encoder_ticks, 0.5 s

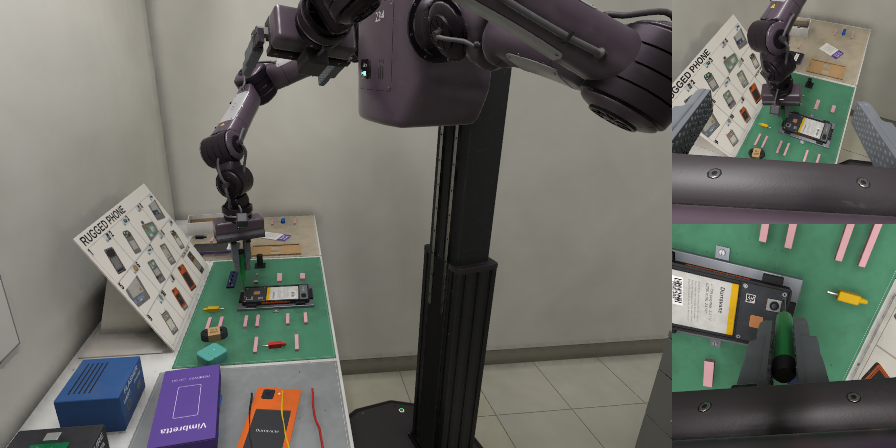R joints 67 29 -104 88 -63 -19 -128, 420 -111 115, 0 0 -100, 100 9 0, 14. L joints -24 71 50 136 -63 43 -120, 352 174 557, 15 -88 -45, -99 -11 -13, 110. Torso joints 935. Base. Camera 504 862 562, -30 -89 -34, -95 32 0
2809,2378,861,3051,1330,1829,588,14,1779,2855,2611,3592,1332,2542,687,110,935,0,0,2048

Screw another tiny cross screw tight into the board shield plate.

2804,2374,858,3041,1337,1830,582,0,1779,2855,2611,3592,1332,2542,687,110,935,0,0,2048
